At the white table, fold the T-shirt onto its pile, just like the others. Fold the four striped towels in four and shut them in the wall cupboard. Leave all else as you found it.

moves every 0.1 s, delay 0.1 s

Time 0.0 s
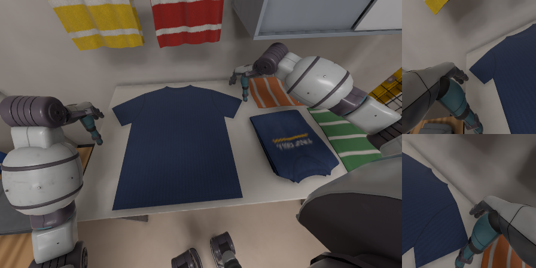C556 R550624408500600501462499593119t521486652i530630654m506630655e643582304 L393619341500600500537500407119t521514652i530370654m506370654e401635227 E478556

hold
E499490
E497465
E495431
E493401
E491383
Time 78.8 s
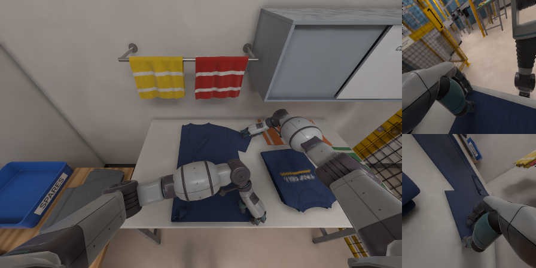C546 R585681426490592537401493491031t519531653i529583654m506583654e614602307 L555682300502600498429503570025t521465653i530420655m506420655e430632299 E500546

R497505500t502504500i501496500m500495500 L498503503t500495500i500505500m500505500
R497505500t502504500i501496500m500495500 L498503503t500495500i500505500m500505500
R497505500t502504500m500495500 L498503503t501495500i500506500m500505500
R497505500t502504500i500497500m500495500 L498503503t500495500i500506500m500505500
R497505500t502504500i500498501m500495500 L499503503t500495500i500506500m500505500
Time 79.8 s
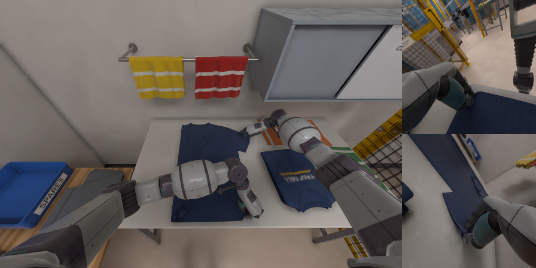C546 R581681426489592537401492491006t521541653i529568654m506567655e614603306 L553682302502600498429503570000t521451653i530437655m506436655e428631300 E500546

Rt500504501i501497501m500495500 Lt500494500
Rt500504500i500496500 Lt501492497i499507497m500503498
Rt500505500i500495500m500497500 Lt502480492i499516494m501507496
Rt500507500 Lt504469486i498523490m501510494
Ri500499500 Lt505467485i498525489m501510495
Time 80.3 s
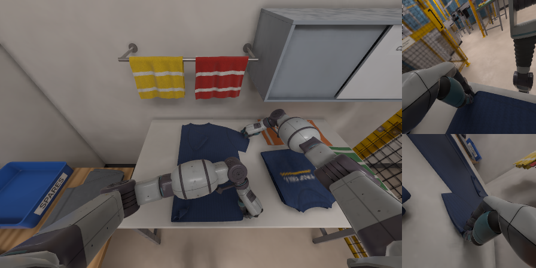C546 R581681426489592537401492491000t521544654i530564655m506561655e614603306 L553682302502600498429503570000t521448653i531437655m506441653e428631300 E500546

Rt501510497i500494498m500498499
Rt503523492i499484494m500494497
Rt504534485i499476489m501491494
Rt505536484i498475488m501491494
Rm501493496
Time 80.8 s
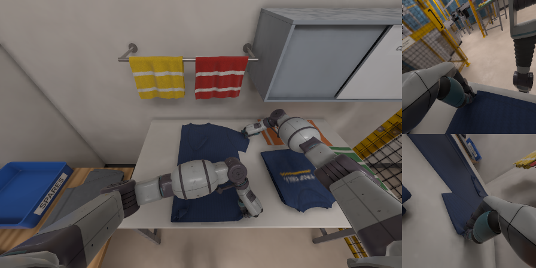C546 R581681426489592537401492491000t519549653i530564655m506557653e614603306 L553682302502600497429503570000t520447653i531438655m506443653e428631299 E500546

hold
hold
Ri497476489
hold
hold
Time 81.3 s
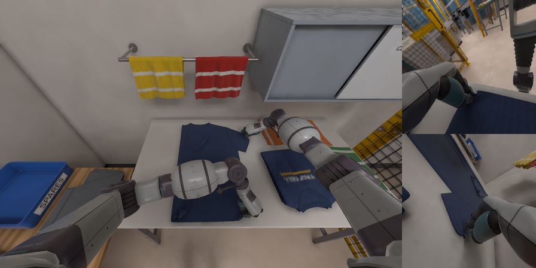C546 R581681426489592537401492491000t519550653i530562655m507558653e614603306 L553682302502600497429503570000t520447653i531438655m506443653e428631299 E500546

hold
hold
R501504499502501499500 L500501501500499500500
R500501499504502498500 L500498500
R498495499508504497500 L499494498500497499500
R495488499511506496500e527503473 L499491497499496499500
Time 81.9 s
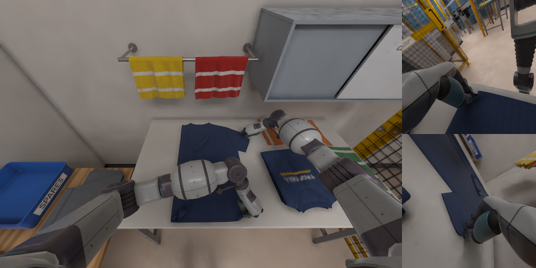C546 R580679426494589545400496495000t519550653i530562655m507558653e618605301 L552680301503600497427504568000t520447653i531438655m506443653e426631298 E500546

R492483497513507496500t506529487i498479490m500493496e529501471 L498490497499495499500
R489481496514507496500t506532485i498477489m500492495 L498489497499494499500
R488483496513507494500 L497491497499493498500
R486483498512507492500 L496493498498491497500
R483483498511506491500t506528488i498478490m502493496 L495494499497490497500
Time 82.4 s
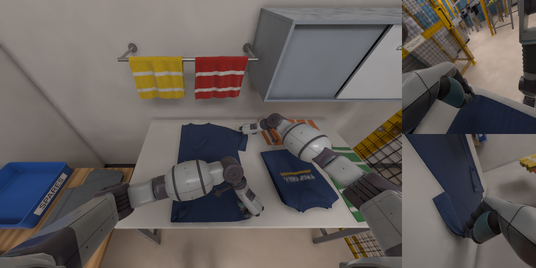C546 R575670426510578562401506508000t519552652i530561654m504558653e631604289 L551676300506600496419508559000t520447653i531438655m506443653e421632295 E500546

R480483498511506490500t505521492i499484493m502495498 L494493500497490496500t501501500i499498500m500493501
R479483498511506490500t504514495i499489495m502497499 L493494499498490496500i500497500
R477484498511506491500 L492495499498490496500t500502500m499494502
R477483498510506491500t504518493i496489495m501495497 L491495499498490496500t500496498i500504498m499498500
R476484499509506491500t504521492i497485494m501493497 L491495499498490496500t501494498m500501500
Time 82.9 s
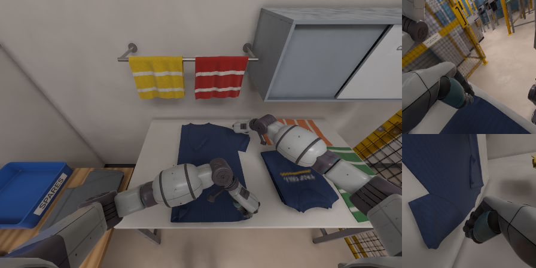C546 R565659425530561573405521522000t519552652i531561654m506559654e631606287 L548672300514599493411516542000t520448653i531435655m505436654e411635288 E500546

R475483500506504491500t503505499i499497499m500503500 L490495500499489496500t501498499i500502499m500500499
R473482500502503493500t503503499i500500499 L489495499499488495500t501498499
R472480501499502494500t503502500i501500499m499503500 L488495499499488494500m500501500
R469481501498501494500t504514495i500491496m500497498 L487496498499488494500
R467483501499501494500t504518492i500487494m500495497 L486496499499488494500
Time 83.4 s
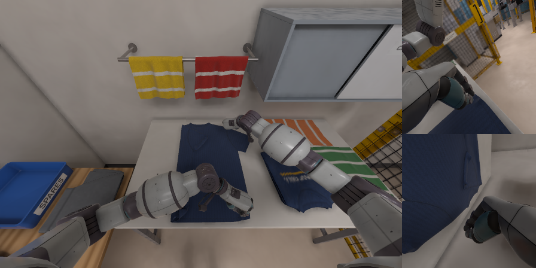C546 R551648426541554574409532527000t519553652i530563654m506562654e621611293 L542669300525597495406525521000t520448652i531435655m505437654e400637275 E500546

R466486501499501494500t503509496i500493497m500498499 L486497498499488494500
R466491500498501494500t502503498i499497498m500501500 L486498499499488494500
R467493501498501494500t501498500i499501500m500502501 L487500499499487494500
R467500500495501496500t501498500i500501500 L488501499500487494500
R467503501493502497500 L488502498501487494500
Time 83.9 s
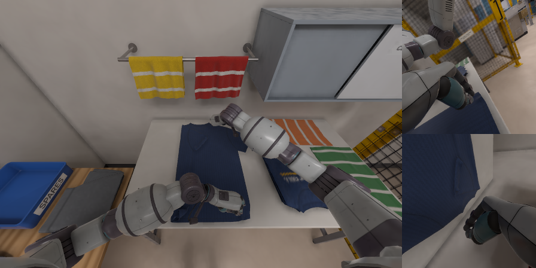C546 R533644426547553571413542527000t519552651i531564654m505563654e608612303 L536667300536593501407536498000t520448652i531435655m505437654e388638258 E500546

R466507501493502498500 L489502498501487494500
R466510501493501498500 L489504498501486494500
R466512501492501498500 L490504498502486494500
R467512501492501499500 L490505498502486495500
R469514500493501499500 L491505498502487495500
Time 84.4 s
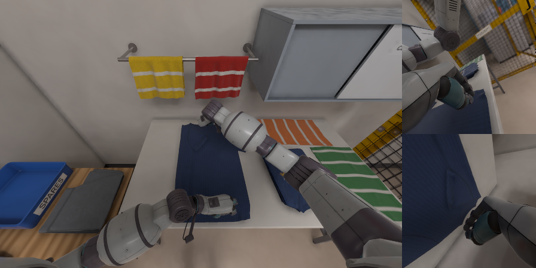C546 R515649426550560562415548522000t519551651i531564654m505564654e589612313 L530668299544589512414546476000t520448652i531435655m505437654e384640236 E500546

R471516500493502498500 L492505498502487495500
R472518501493502497500 L492506498502488496500
R473520501492503497500m500499500 L493507498502489496500
R474524501492503498500 L494507499503490496500
R475524501493503498500t501501500 L495508499503490497500
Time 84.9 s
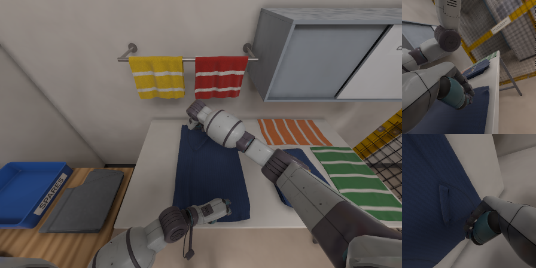C546 R500660426556566550419555519000t519551651i531564654m505563654e570611319 L526671299548584525425554461000t520448652i531435655m505437654e386642213 E500546

R475524501493503497500i499499500 L494509499502490497500
R475523501493503497500 L494510498502490496500
R476523501493503498500t502501500 L493511498503490496500
R478522500494504499500 L493512498503491497500
R483515500496503499500 L495510499502493498500
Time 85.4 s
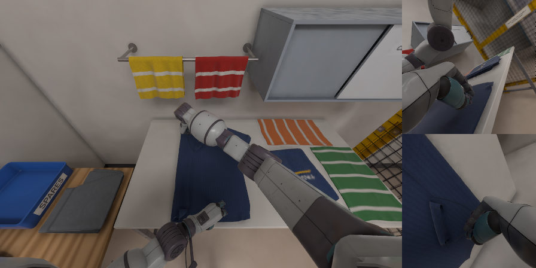C546 R488673426562569538422561516000t519551652i530564654m505563654e548608323 L523676299548580537437560451000t520448652i531435655m505437654e394642193 E500546

R490509500498502499500 L497507499502495499500
R496505500499501500500
hold
hold
L500501500
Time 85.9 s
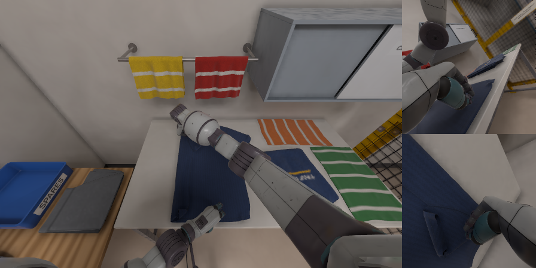C546 R485676426563569535423562516000t519551652i530564654m505563654e543607323 L522678299547579540440562449000t520448652i531435655m505437654e396642189 E500546

hold
hold
hold
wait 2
R503498500500499501500t501499500i500501500m500502500 L502499501499502501500t501500500i499500500m500498500
R507496500501499502500t501489501i501511501m500509500 L505498501499504502500t501510501i500490501m500491500
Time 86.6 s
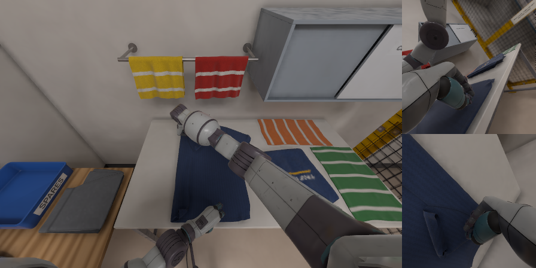C546 R485675426562570535423561516000t519551652i530565654m505564654e544607323 L522678299547579539439561450000t520448652i531435655m505436654e396642190 E500546

R515493500501499504500t501479501i501519501m499524503e525503499 L508495502498508503500t500522501i500483501m499476503
R520492499501499505500t501478501i500521500m501517500e533505497 L512493502497511505500t500523501i500481501m501483500
R525489501502499506500t500486500m501514499 L513492503496513506500t500515500i500485500m501486500
R526491500502498507500t500494500 L514494502496514507500i500492499
R527490500502498507500t501499501i499502500m500504500 L513493503496515506500m500496500
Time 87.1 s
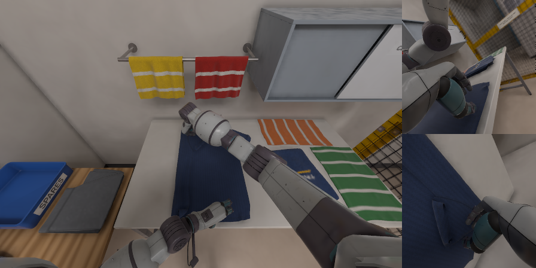C546 R497670426553575540416552516040t521527653i531588655m506588654e561611321 L529675299545586525423551462040t521472653i531412655m506413655e390644212 E500546

R527493499502498507500 L513494503496515506500t501500500i499500499
R528496500501499506500t501501500 L512496503496515506500
R529497500501499506500 L512497503496515507500
R530499500501498507500 L511498503497515507500
R531500499500497508500 L511499502499515506500
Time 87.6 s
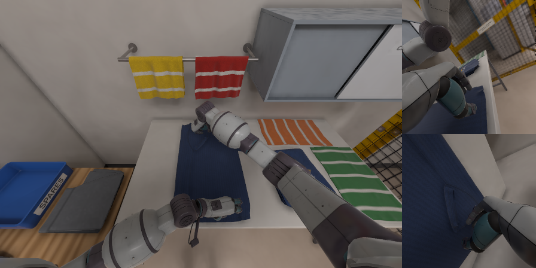C546 R510668426544579543410542514040t522528653i530588655m506588654e579614315 L535673300539592510411540480040t521472653i530412654m506412655e388642243 E500546

R532500500500497508500 L511499502500515506500
R532500500500497507500 L511499502499515506500
R533501500500497507500 L510498502499515506500
R534502500500498507500 L510499503500515506500
R535501500500498508500 L510499503500515507500
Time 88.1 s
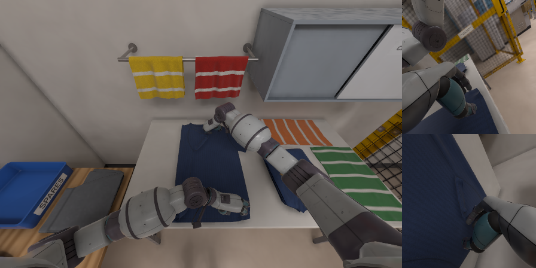C546 R527668426530584546405529510040t522528653i530588655m506588654e594615307 L540673301530595502405530506040t521472653i530412654m506412655e393638266 E500546

R534501500499497508500 L511499502500515507500
R536502500499497507500 L511499501500515506500
R536501501500497507500 L510499502500514506500
R537502500500498508500 L510499502499514507500
R538503499500498508500 L511499501500515507500
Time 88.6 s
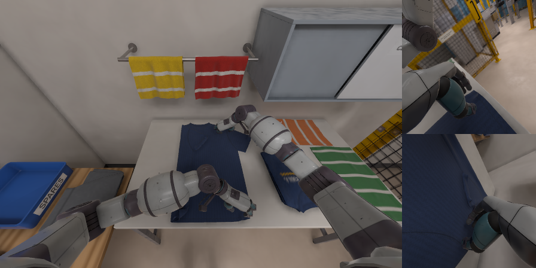C546 R546669426516587546401515505040t522528653i530588655m506588654e607615301 L544673301517598496407518532040t521472653i530412654m506412655e404634285 E500546

R539503500498496507500 L511501502501515506500
R540504501496495507500 L510502502501515505500
R541507501496495507500 L509504501502515504500
R542511501495496507500 L509506501502515504500
R542512500495496506500 L510507501502514504500
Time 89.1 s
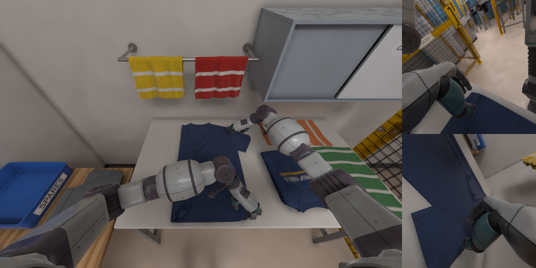C546 R567672426500591542400501496040t522528653i530588655m506588654e612613299 L549675302507600496419508558040t521472653i530412654m506412655e418630298 E500546

R539512501495495506500 L509508501502513504500
R530510501496496504500 L506506501502510503500
R518507500498498502500 L504504500501506502500
R508502500 L501501500501503501500
hold
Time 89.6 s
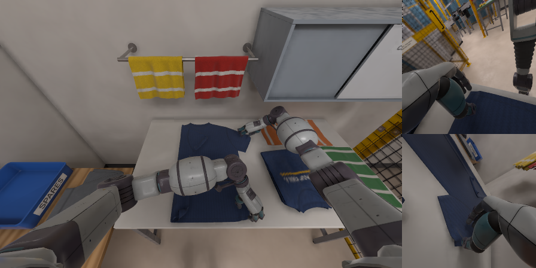C546 R580677426490592537401494490040t522528653i530588655m506588654e610609303 L552678302502600498429503570040t521472653i530412654m506412655e426627303 E500546

L500500500
hold
R501501500
hold
R501500500
